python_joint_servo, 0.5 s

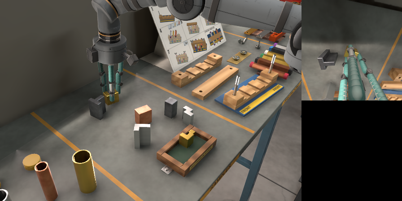R joints 1 -3 76 36 -22 77 -56, 753 12 37, 6 0 -100, 59 -81 4, 36. Torso joints 818. Base. Camera 275 632 567, 38 -71 -59, -88 -47 0
arm.servo_j([0.017, -0.046, 1.319, 0.623, -0.379, 1.341, -0.982])
arm.gripper.move(0.036)
torso.move(0.818)
base.move(0.000, 0.000, 0.000)

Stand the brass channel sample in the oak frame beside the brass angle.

arm.servo_j([0.026, -0.064, 1.217, 0.775, -0.358, 1.277, -0.955])
arm.gripper.move(0.000)
